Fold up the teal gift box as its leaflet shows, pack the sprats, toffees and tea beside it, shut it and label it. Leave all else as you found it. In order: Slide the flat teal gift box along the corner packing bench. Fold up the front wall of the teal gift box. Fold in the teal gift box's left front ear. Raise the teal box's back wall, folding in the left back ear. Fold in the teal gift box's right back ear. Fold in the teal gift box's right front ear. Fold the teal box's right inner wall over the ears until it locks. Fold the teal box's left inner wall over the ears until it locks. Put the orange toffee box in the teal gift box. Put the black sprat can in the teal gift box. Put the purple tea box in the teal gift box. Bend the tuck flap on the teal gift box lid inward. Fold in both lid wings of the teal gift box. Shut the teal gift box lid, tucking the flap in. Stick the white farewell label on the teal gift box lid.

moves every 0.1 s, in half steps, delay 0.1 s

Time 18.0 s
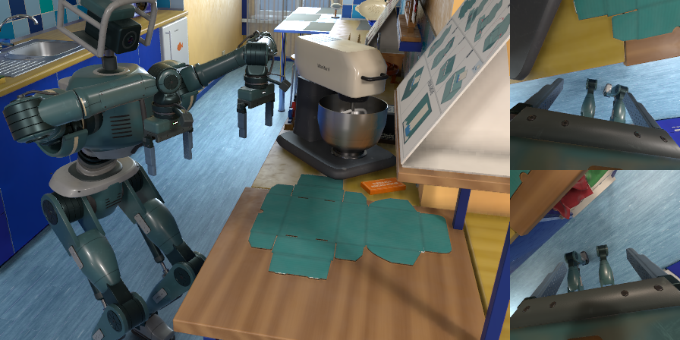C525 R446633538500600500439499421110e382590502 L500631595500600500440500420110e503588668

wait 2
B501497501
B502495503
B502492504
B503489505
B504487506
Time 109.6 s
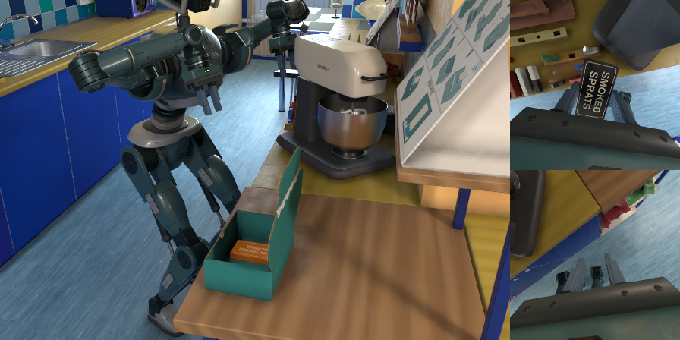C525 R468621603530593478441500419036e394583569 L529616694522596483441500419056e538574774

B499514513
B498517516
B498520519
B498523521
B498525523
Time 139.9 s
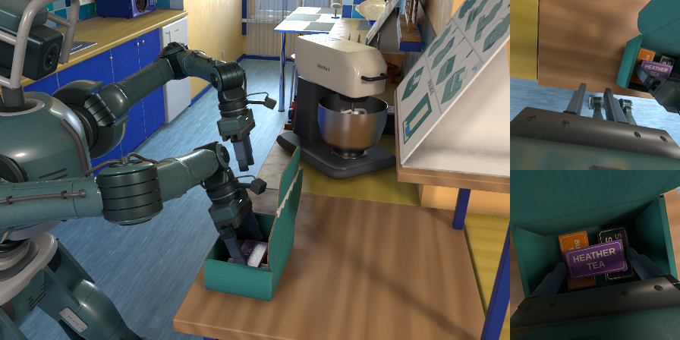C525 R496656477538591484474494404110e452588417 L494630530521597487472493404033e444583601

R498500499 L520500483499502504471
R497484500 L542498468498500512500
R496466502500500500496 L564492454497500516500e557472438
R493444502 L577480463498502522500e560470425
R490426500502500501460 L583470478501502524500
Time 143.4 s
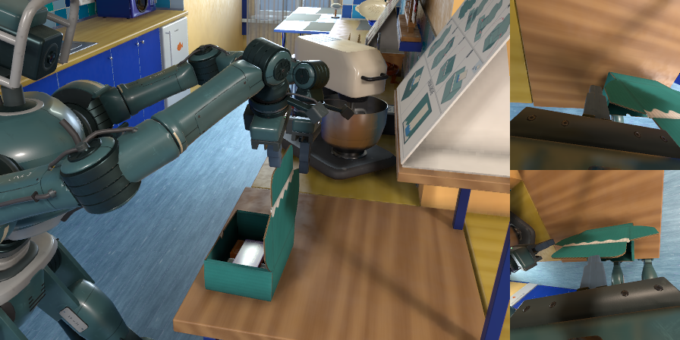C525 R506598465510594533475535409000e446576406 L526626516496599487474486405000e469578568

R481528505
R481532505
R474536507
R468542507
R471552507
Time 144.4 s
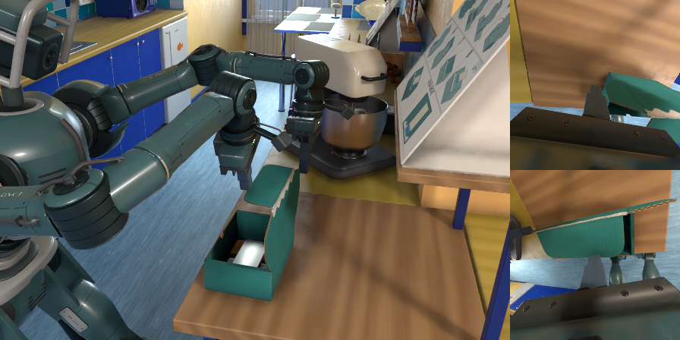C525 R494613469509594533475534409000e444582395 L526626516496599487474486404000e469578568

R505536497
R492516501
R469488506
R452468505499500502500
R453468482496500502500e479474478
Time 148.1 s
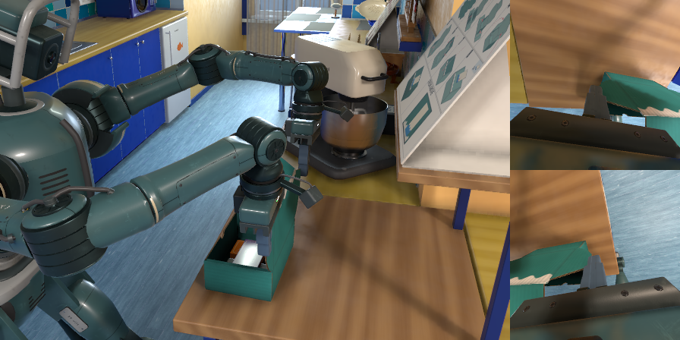C525 R502626435504599513473514405000e439586385 L525626512496599486474486405000e469577567

R504500511 L496500489
R500500500 L500500500
hold
hold
L500500500
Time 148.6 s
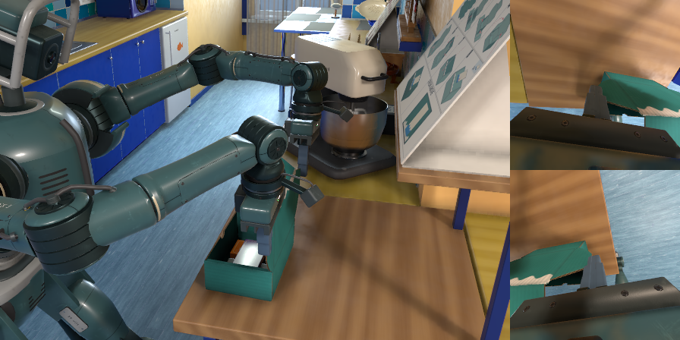C525 R502626435503599513473513405000e440586386 L525626512497599487474486405000e469577567

R500500500501500498500
hold
R499500502
R499502504 L497500497
R496502505502500501500 L494502498
R494504508 L491502498
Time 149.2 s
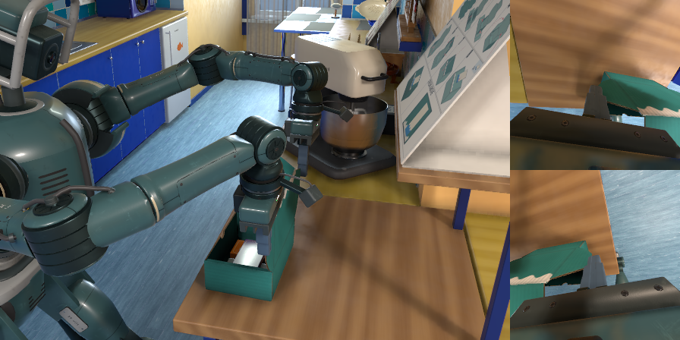C525 R502626435504599513473514405000e439586385 L525626512497599486474486405000e469577567

R491504508 L488504498
R488504508 L486504499
R487506510 L483506499
R485504511 L481504498
R483504514 L478504498
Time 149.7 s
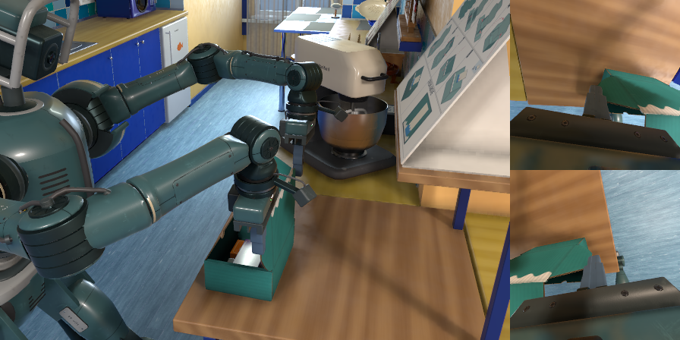C525 R499626436504599513473514405000e438586384 L522626513497599487474486405000e468577570

R482504519 L475504495
R481502523 L472502493
R481500529 L472500487499502502500
R483498533 L470498480
R486498535 L469498477
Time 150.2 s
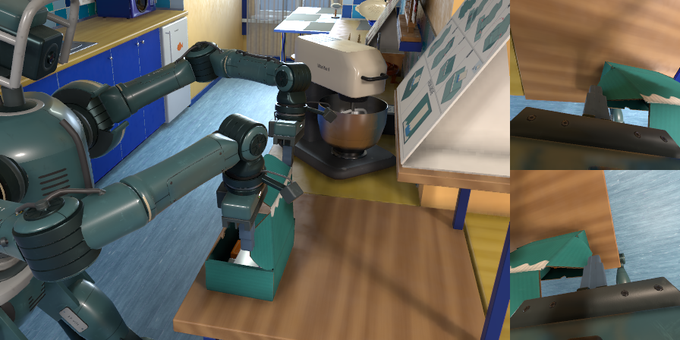C525 R494626440503599513473513405000e438586383 L516626512497599487473487405000e466577573

R492498538 L472498471
R498498540 L476498467e502488488
R501498537 L481500469
L491500482
R502500507
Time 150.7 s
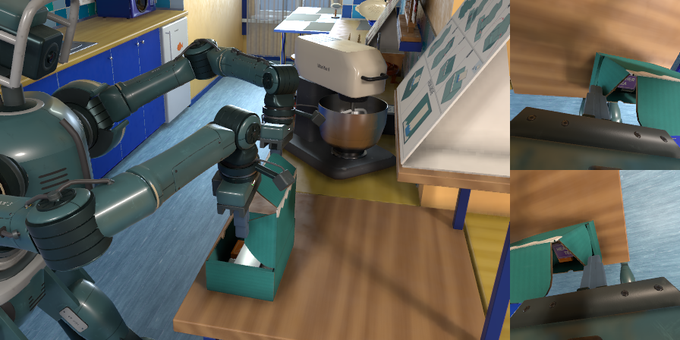C525 R492626449503599513473514405000e441585387 L509626505496599487473486405000e466575572

hold
hold
R500500500
R500500503 L500500497
R504500511504500498500 L496502489496500502500
R507502516507500498500 L494502482493500502500
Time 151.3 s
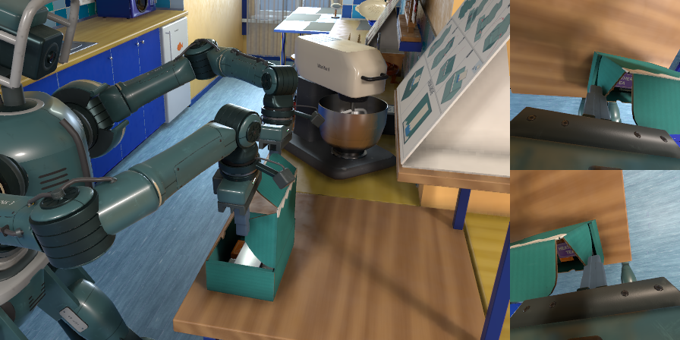C525 R492626450504599514473514405000e441585388 L509626504496599486473486405000e466575572

R505504512508500496500 L496504483492500504500
R501504496508500496500 L500504497492500504500
R495502465507500498500 L511504525493500502500
R495502444 L523502545
R502502442503500500500 L532502550497500500500
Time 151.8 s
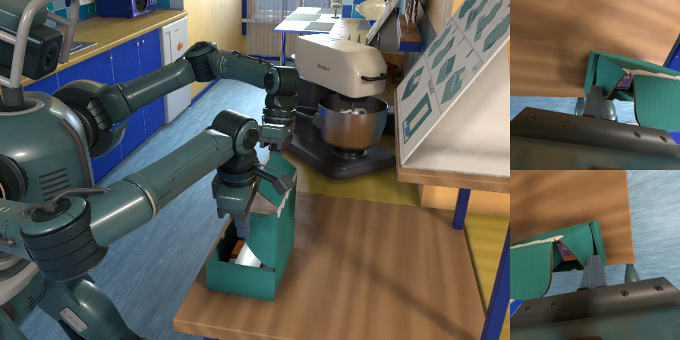C525 R493626447506598520473521406000e439587385 L509626505494598480473479406000e466577574

R513500456503500500500 L534500534496500502500
R526500478503500500500 L535500511496500502500
R534500497504500498500 L533500488497500500500e510498475
R535502508 L526502475497500500500e513496469
R530500514503500500500 L517500470
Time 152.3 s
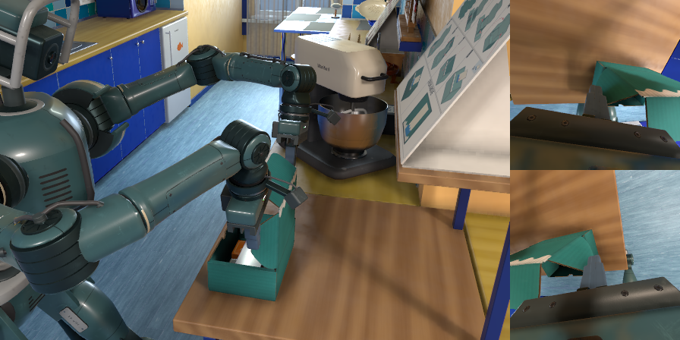C525 R498626440507597524474524407000e437589381 L518627509493597477473476407000e467579574

R525500523 L510500469497498500500
R518500528501500498500 L502500466
R511502527 L496500468
R507502526 L492500472
R505502522 L492500478
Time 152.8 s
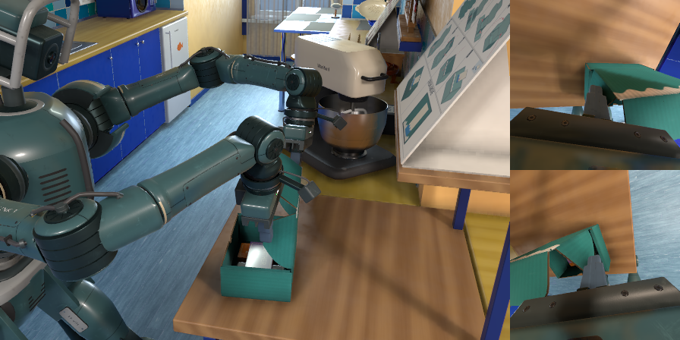C525 R503626447507597525474525407000e441589387 L519627501493597475474474407000e470579567

R504500517 L493500484
R504500511 L495500488
R501500508 L496500492
R501500506
hold
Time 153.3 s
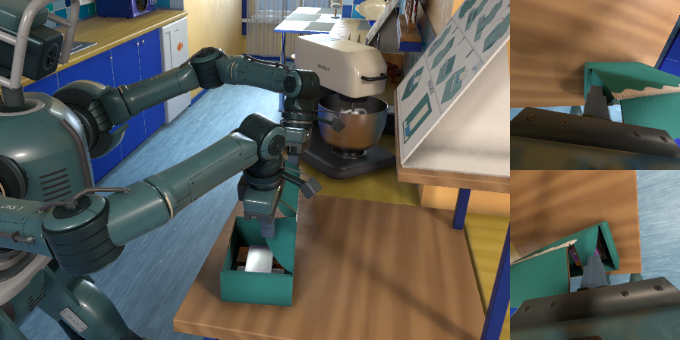C525 R504627450507597524474525407000e443589390 L518627498493597475474474407000e470579565

hold
R499498492500496500500 L502500501500496500500
R497498482502490501500 L503500503500490500500
R496498468503482500500e488496483 L502500507500484500500
R496500458501478498500e487500479 L502500510500480500500e491490514
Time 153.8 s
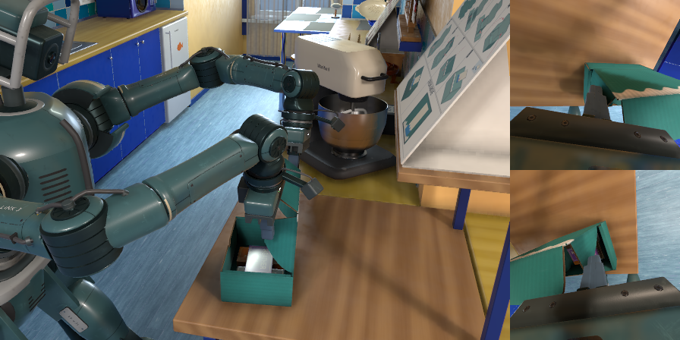C525 R504626448505597525478526406000e443589390 L518626498494597475479474406000e470579566

R499500448500484500500 L504500514500484500500
R503502443500490500500 L506500515497490500500
R517500452 L507502516
R530500470 L506500515500498500500
R538502495 L510500510
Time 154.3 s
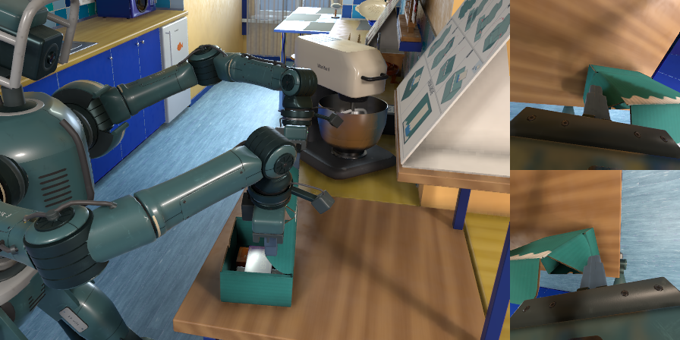C525 R506626435503596526489527404000e440590385 L520627502497596473489473404000e468578569

R538502516 L509500505
R529502524 L507500501
R517500520 L506500499
R510500510
hold
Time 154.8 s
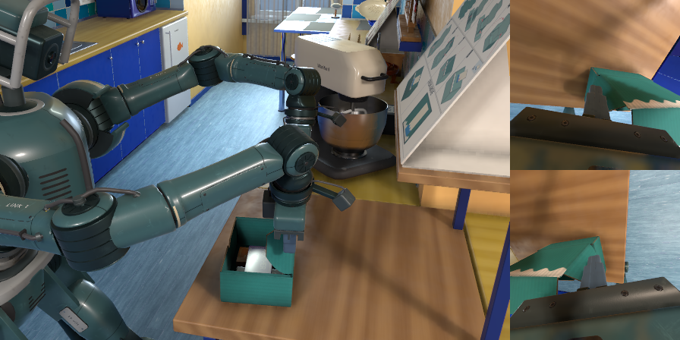C525 R513626438503596526489526404000e445590393 L521627503497596474489474404000e469578569

hold
hold
R499500507 L498500493
R497500516 L496500483
R497500523 L494500476
R498500524499500502500 L492500475
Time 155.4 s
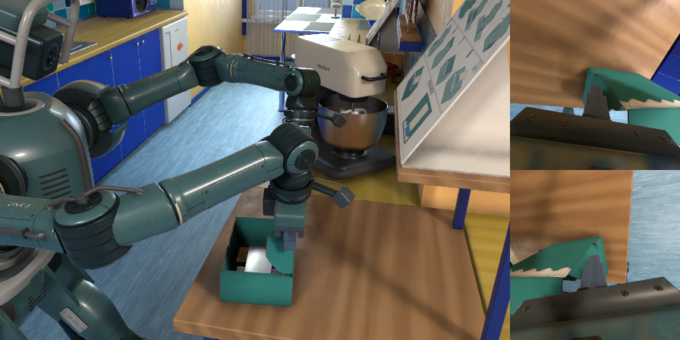C525 R513626441503596526489526404000e445590394 L521627500497596474489474404000e469578568

R501500524 L494500476
R501500521 L495500481500502500500
R500500516 L497500485
R501500511 L499500489500500500500
R501500511 L499502492
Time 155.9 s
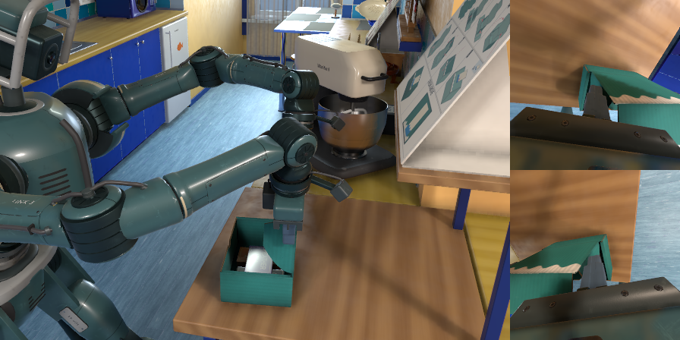C525 R513626445502597525488525404000e447589397 L520626496497597475488475404000e470578565

L499502492
hold
hold
hold
R492502509 L492502494
R483504512 L482504493
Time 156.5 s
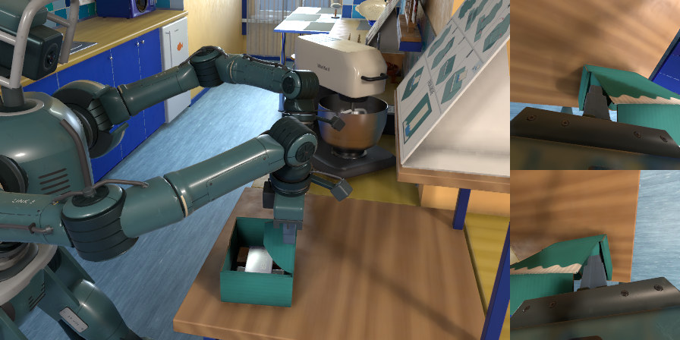C525 R513626445503597524488525404000e447589398 L520626496497597475489475404000e470578564

R471508513 L470508496
R466512513503498500500 L464512496
R464518515 L461518497e491496521
R464524515 L463522498
R467528514 L464528496
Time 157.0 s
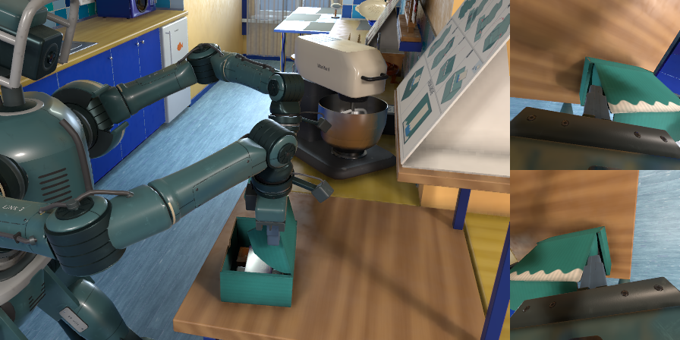C525 R505628446504597524488525404000e444590391 L512628497498597475489475404000e468577569

R470532514 L467530496
R474536512 L470534496
R477540512 L474538497
R481540513 L478540495
R483538512 L481538495
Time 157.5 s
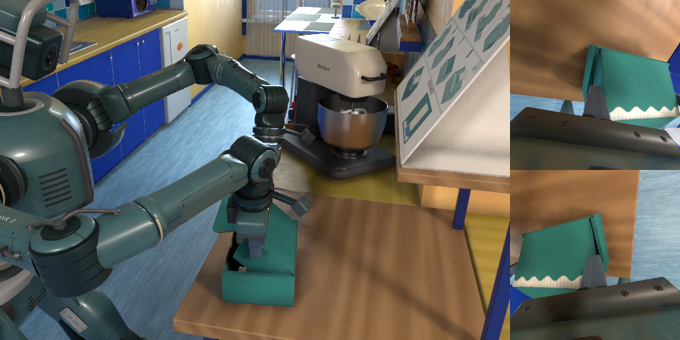C525 R498636447503597524488525404000e440594385 L505636498498597475489475404000e466579574

R487536510 L484534494
R492530509e497508495 L489528494
R498512509 L495510493
R504494508 L501492493
R508478506 L508478494
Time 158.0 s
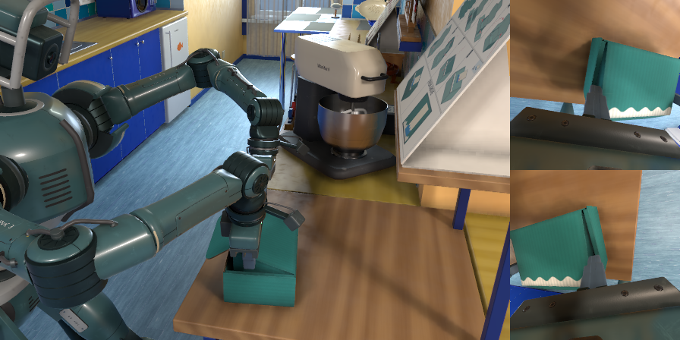C525 R495641447503597524488525404000e439596383 L502642498497597476489476404000e466582576

R510470503 L511470493
R508476499 L508476499
R505486494 L506484505497500500510e496494505
R503494484 L506490515499498502506e492492509
R506498471504500498500 L505486522499496502508
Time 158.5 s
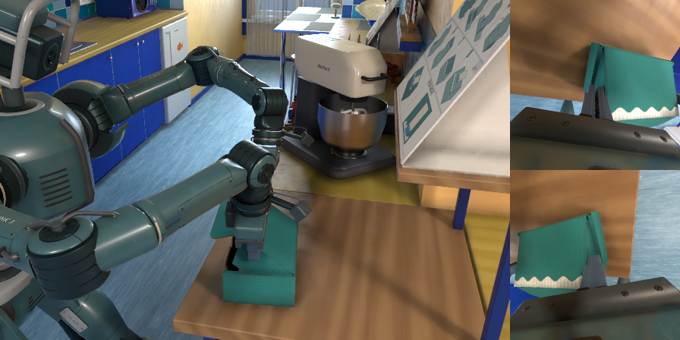C525 R497636446503597525489525404000e440594384 L504636499497597475489475404008e466580576

R522506461514500496500 L499466520503484503500
R539512459522500492500 L491442511509470505519
R555520462529498490500 L484430494512460507500
R564526467533498491500 L482432485512452507513
R573538480535500492500 L480448473512450507500e497452463
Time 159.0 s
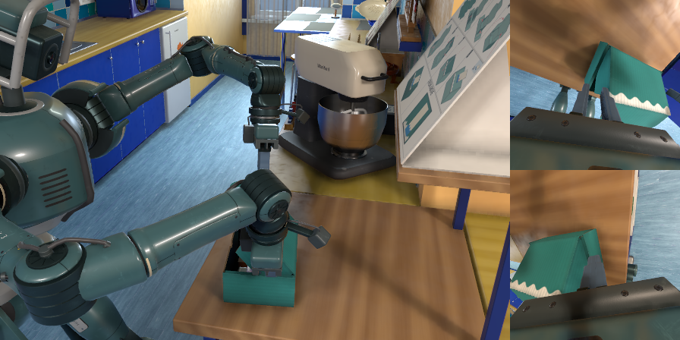C525 R507639436507590542492543410000e437599379 L502623501498598480514481403026e463574576

R576546496535500495500 L478464464512450507512e497454456
R571548512534500497500 L479474459511450506500e500462453
R557544529528500497500 L479478459511450506510e498466452
R533534551518500500500 L483486458508450506500e500470450
R512524567512500502500 L487494456507450504510
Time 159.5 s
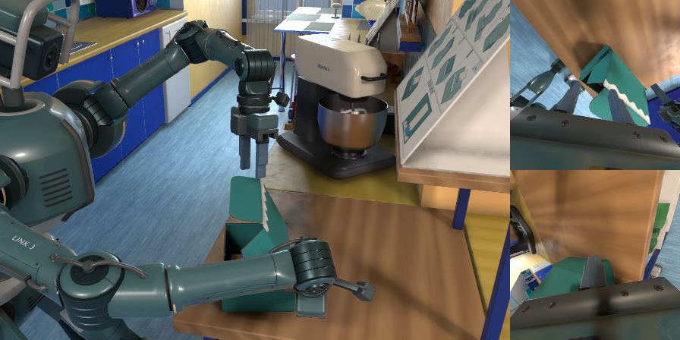C525 R524650439509574567493567426000e444611390 L497615491499599490557492418051e463563565

R499514567507500501500 L490500455507448504500
R493508559 L491504454507448504509
R492502540 L493506452507450504500
R493502528 L493506452507450504509
R496500515 L491504454507450504500e494484441
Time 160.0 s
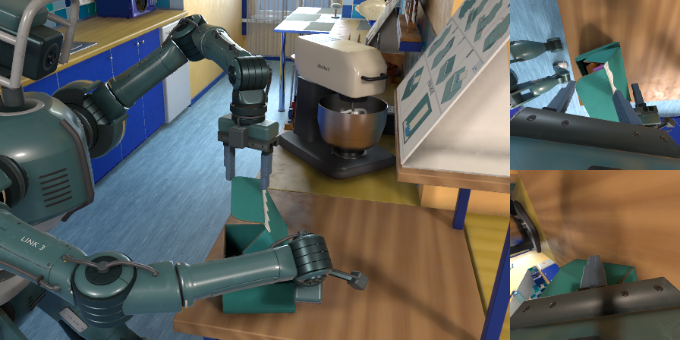C525 R524653453509571570493570429000e446615396 L495615479499600496588500453073e463558550

L493504455506450502500e493486442
L494502464504460501500e494492454
L495502475503472503500
L497502487502486501500
hold
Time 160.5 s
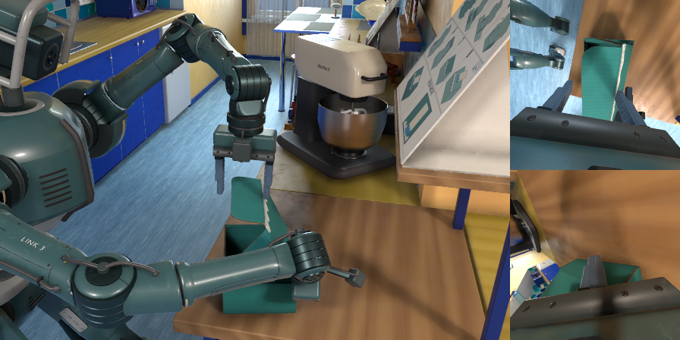C525 R523653455509571570493570429000e446616396 L493616469496600500599504488078e462555537

L500500500500500500500
hold
R500500497 L501498498
R496500492500494500500 L503492497
R492500488501488498500 L506484492
R489500485501484498500 L516482484499496507500
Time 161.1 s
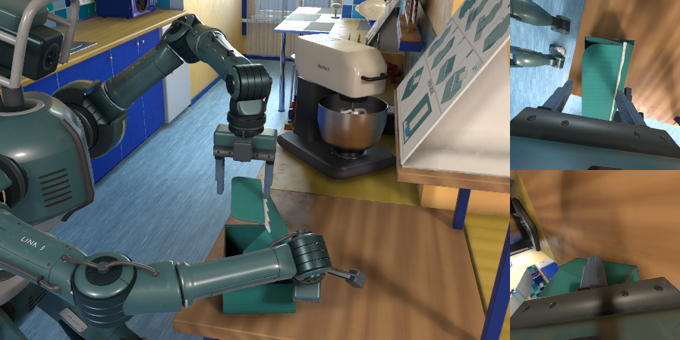C525 R523653453507571570495571429000e446615396 L493615468496600501599504488078e462555536

R487502481500482500500 L526486478501490514503
R489502485500488500500 L535498470502484523500
R489500494500494500500 L537508468502484525500
R493500496 L529518475501486524500
R494500501 L518522484501490521500
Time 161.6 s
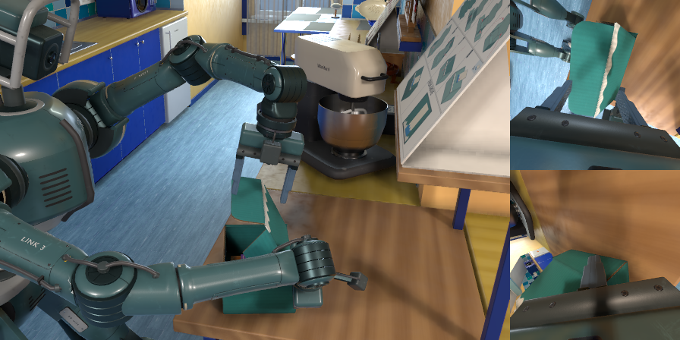C525 R520653450500570571503571430000e446615396 L501614462479598500598521499081e466564522

L504526493499496517500
L490530497500500513500
L482532500
L476532501e505490525
L473532501500500500500e504488527
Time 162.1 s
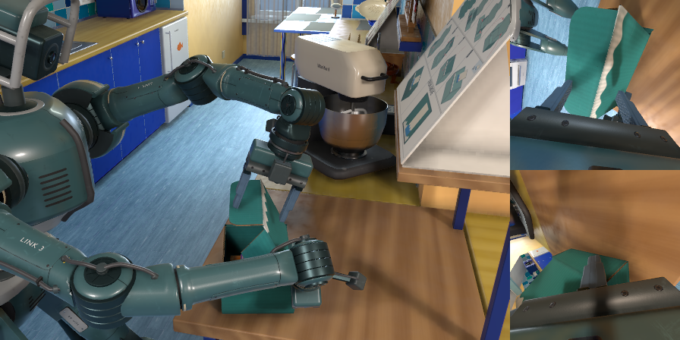C525 R519653450500571571503571429000e446615396 L500621460467594500594533502081e469573517

L474532500e501492524
L477530499500500490500
L477534499501500480500
L479536501500500474500
L482534503500500472500
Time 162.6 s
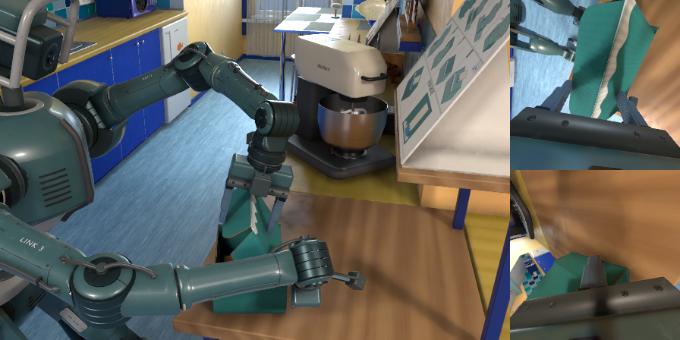C525 R519653450500571571503571430000e446615396 L494628460478597500597522502081e468568524

L486526501500500474500
L489520501501500483500
L492514501501500493500
hold
hold
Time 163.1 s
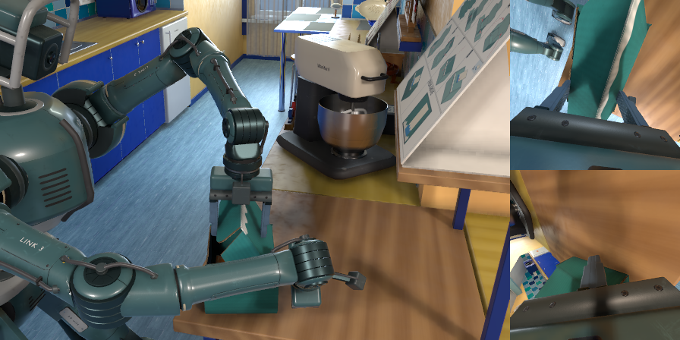C525 R519653450500571571503571430000e446615396 L491632460496600500600504502082e465561528

hold
L502492501
L503476500500500503490
L501456498499500507490
L498446499500500513475
L496450499501500521500
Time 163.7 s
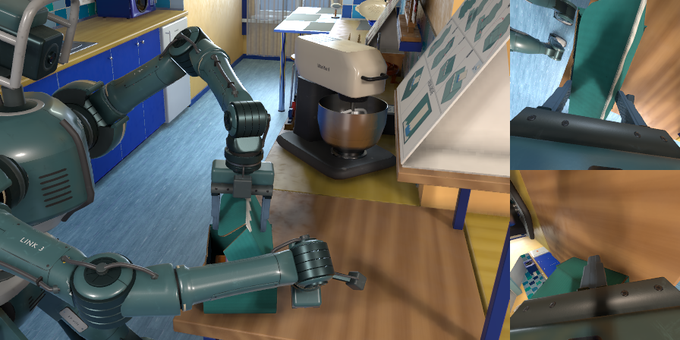C525 R519653450500571571503571429000e446615396 L491628460493600500600507502074e465560528

L496460499500498526490e503510484
L501472498499498523490
L507482501500500516490
L508490499500500510490
L508496499499500507490
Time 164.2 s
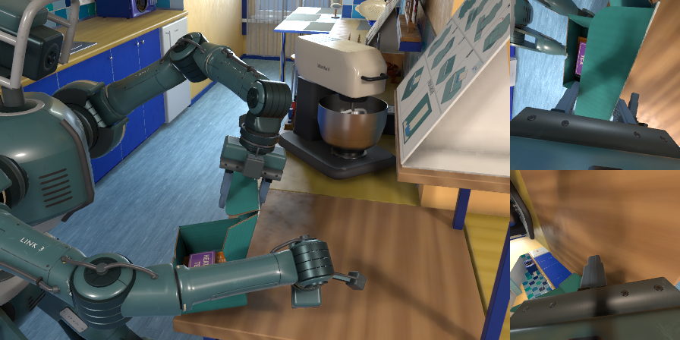C525 R519653450500571571503571429000e446616395 L491618460475597499597525503054e466563524

L506504499501500506490
L502512501
L500518500
L499522502500500497500
L499524502502500491500
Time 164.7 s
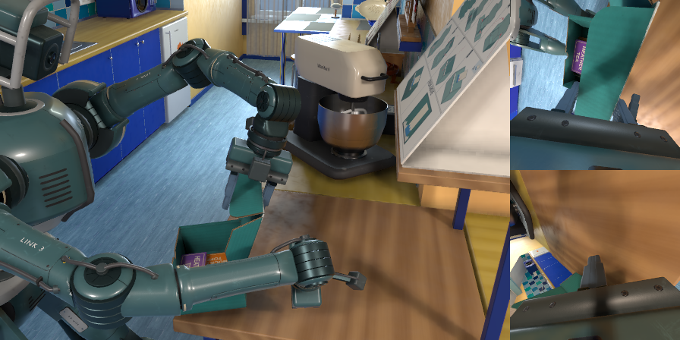C525 R519653450500571571503571429000e446615395 L492620460471596499596529503054e467566523

L500520503501500486500
L500514500501500480500
L500512500500500482500
L503508500500500487500
L503504500501500493490
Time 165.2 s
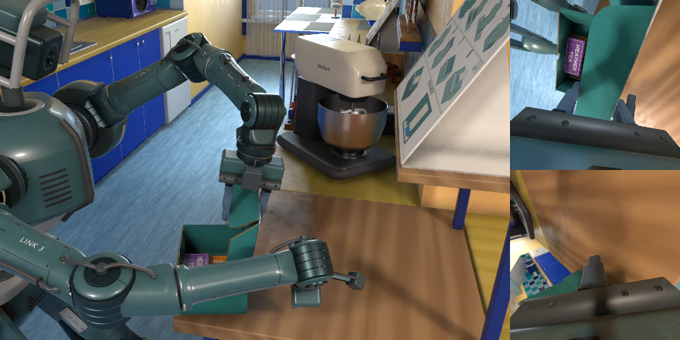C525 R519653450500571571503571429000e446616395 L492625460484599500599516503051e466563526

L502502501501500496490
L499502502500500500490
L499500502500500500500
hold
hold
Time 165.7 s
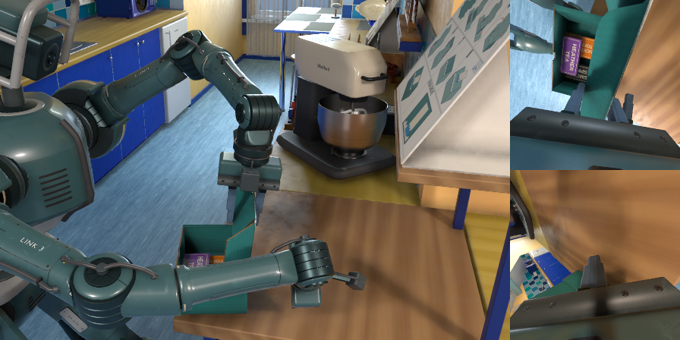C525 R519653450500571571503571429000e446616395 L493626460488599500599512503037e466562527

L500500500
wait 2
R494494479494500498510 L498500499500500500514
R487488456487500497500 L498500499500500500529
R482478428478500495500 L497500500
R477474411474500494509 L497500500500500500535
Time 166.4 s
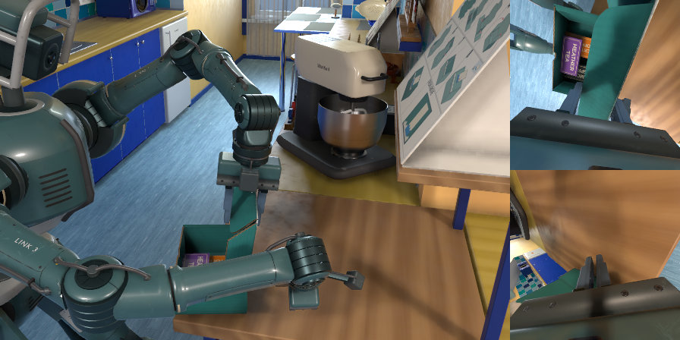C525 R517652444501575566504566425010e444614392 L492626460488599500599512503050e466562527

R470470408471500491500
R459474417471502489506 L497498500500500500527
R440476435472504487500e434464422 L497498500
R422478453472504484507e422470422 L496498499
R410480467473504483500e418476430 L496498499
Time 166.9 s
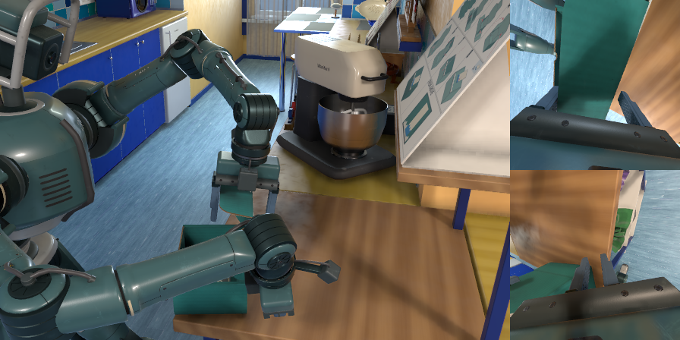C525 R506644423512589544508543410026e432605374 L492625460488599500599512503091e465562527

R408480476473504483504 L498492499
R408484492474504481500 L500476500
R410486509477504481505 L500460500e487482497
R412488528480506481500 L500446500
R414490541483506480504 L500438503
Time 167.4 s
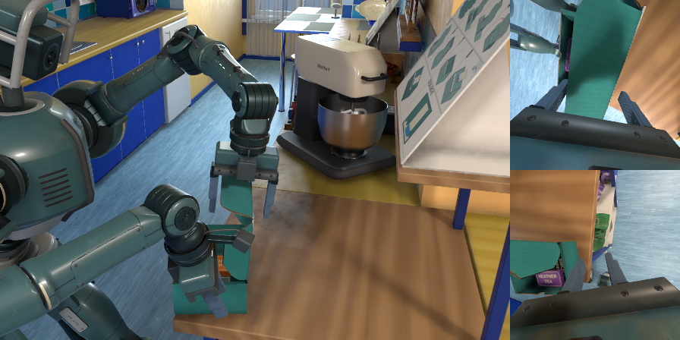C525 R482640420530593521509519402038e411600359 L491619460488599500599512504091e464559527

R421494546483506480500 L501432511498504499500
R432496548484506482500 L502434520498506496500
R455504554487506484500 L502448541499514489500e481468539
R480512556490504490500 L503466559500524484500e482466560
R496514549492504494500 L505480556499522486500e486476558
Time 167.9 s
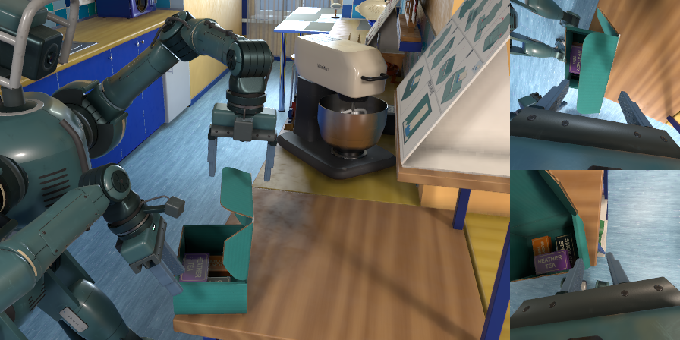C525 R465640432547588505505504400042e411598359 L491603467494600500600506495091e460553531

R502512535495502496503 L504490539500516490500
R502508517 L500498518501508496500
R502502504498500499500
hold
L500500500
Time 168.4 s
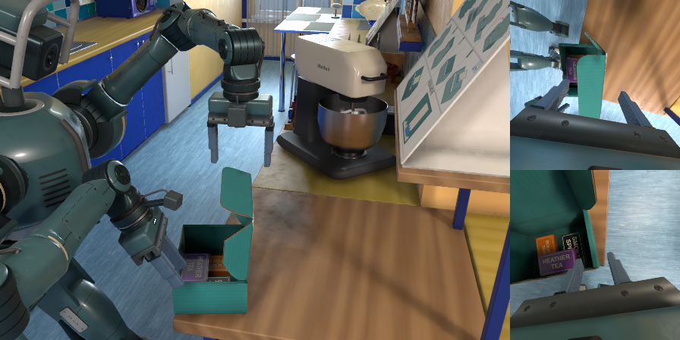C525 R465641438550586501503500400045e421598364 L492601474500600500599500485091e458550540

hold
hold
R505510504502500501497 L510498510498510499492
R509522505502502501492 L522498523497524500500
R515532504500502500493 L535498536497538500500
R517536504500500500496 L544496547496548499492
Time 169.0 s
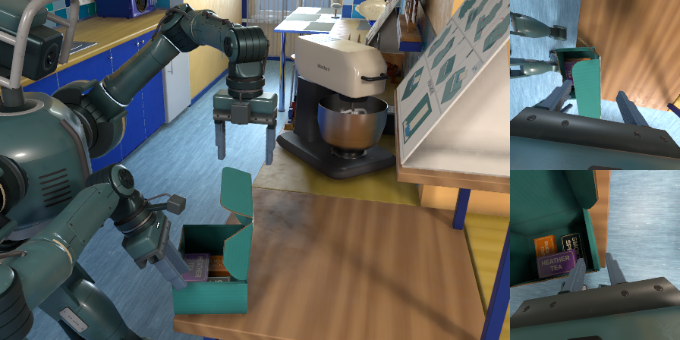C525 R466644439550587502502500400035e422599365 L495601477500600499597500474083e459551543

R517534501500500500500e506510505 L546494551496552499500
R513528500 L544494550496550499491e513520531
R507516501 L537496541497542500500e509514523
R503506500500500500492 L525496529497530500500e507510514
L513500516500516500500
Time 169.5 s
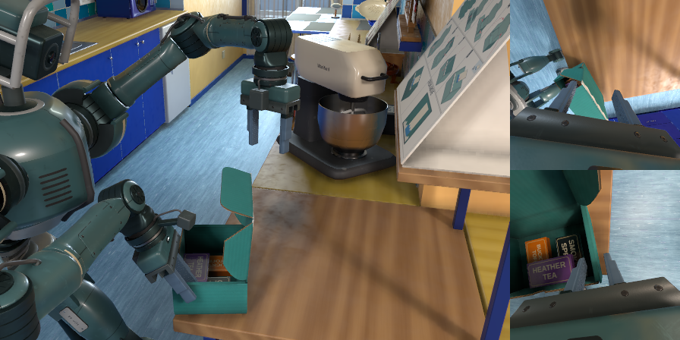C525 R469651439550587501502500400029e423602366 L506600489499600495577498436066e462556551

R500500500500500500492 L506500505500506500500
hold
R500500500500500500493
L498500499
R500500500500500500496
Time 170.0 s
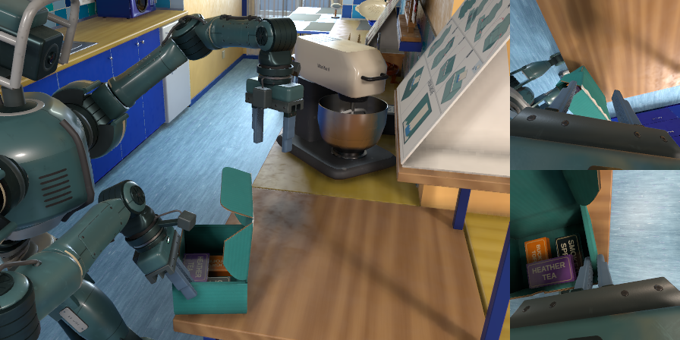C525 R470651439550587501502500400010e423602366 L507600491499600495574498433066e463557552

hold
R502500501500500500496 L500500503500502500492
R503500505500502500500 L507502516498510499500
R510500510500506500500 L519506534496522499500
R517500517500510500500 L529510555493536499492
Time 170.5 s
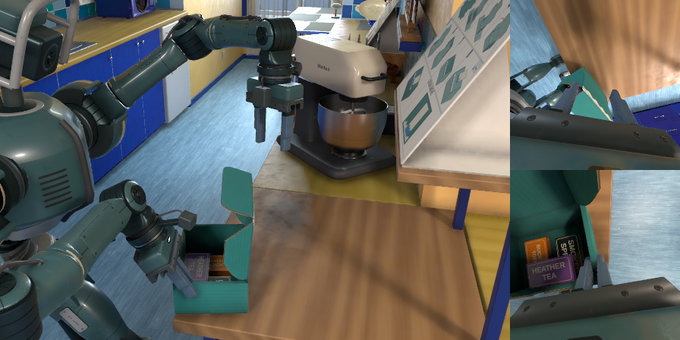C525 R470651440550587501501500400009e424602367 L508600493499600494570497429058e463558553

R522500521500512500500 L538514570491548498500
R524500525500514500500 L540516577491552495492e501528555
R525500526500514500500 L540516577490552497500e499526548
R524500528500514503500 L538522567490552497492
R527498527502514504500 L533534554491552495500
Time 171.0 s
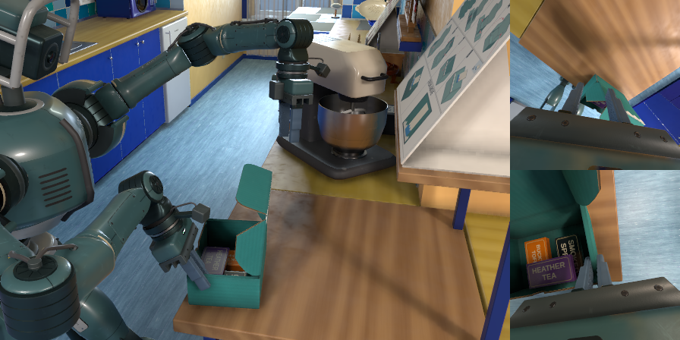C525 R476651446550587495489500401009e433602375 L517604512497599486533488406038e464565566

R527496527502514507500 L530554527488554493492
R528492526502512510500 L525572505487552494500
R529488519503510515500 L521578494487548494492
R528482513503508521500 L518570491488542493500e511536506
R526480509505508525500 L511546493492528494492
